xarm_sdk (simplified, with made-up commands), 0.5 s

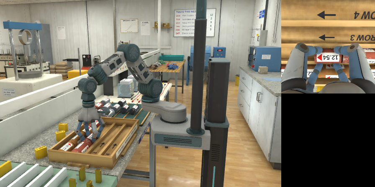R 450 263 51, 0 0 -100, 71 70 0, 55, tips 0 -36 156, 37 0 156, 0 37 156, -38 0 156. Base. Camera -46 1262 537, 22 -94 -24, -97 -23 -1
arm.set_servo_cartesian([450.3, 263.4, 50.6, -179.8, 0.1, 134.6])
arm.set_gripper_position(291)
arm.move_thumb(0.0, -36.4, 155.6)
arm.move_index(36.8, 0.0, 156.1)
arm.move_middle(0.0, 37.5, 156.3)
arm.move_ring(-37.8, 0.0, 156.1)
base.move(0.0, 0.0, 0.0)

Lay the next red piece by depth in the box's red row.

arm.set_servo_cartesian([450.5, 263.5, 52.5, -179.8, 0.1, 134.6])
arm.set_gripper_position(330)
arm.move_thumb(0.0, -41.1, 155.8)
arm.move_index(41.7, 0.0, 156.4)
arm.move_middle(0.0, 42.5, 156.5)
arm.move_ring(-42.6, 0.0, 156.3)
